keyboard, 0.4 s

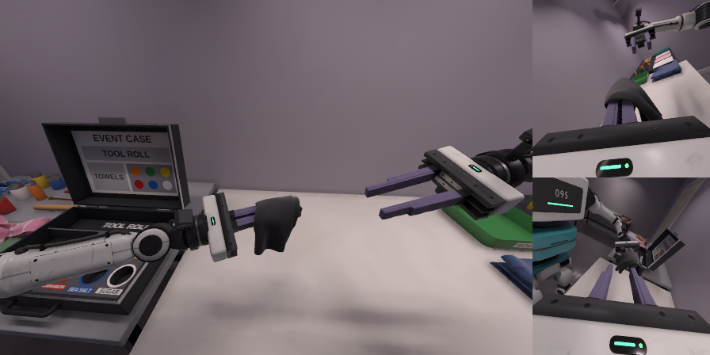R 212 204 266, -95 31 -4, -12 -26 96, 39. L 34 271 322, 94 0 35, 33 36 -87, 5. Base. Head 12 30. Camera 1393, 0 50 87, 100 0 0

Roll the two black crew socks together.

R> a7 r1 w14 k6 q3 j5 L> d2 r13 s3 i15 e1 j5 x4
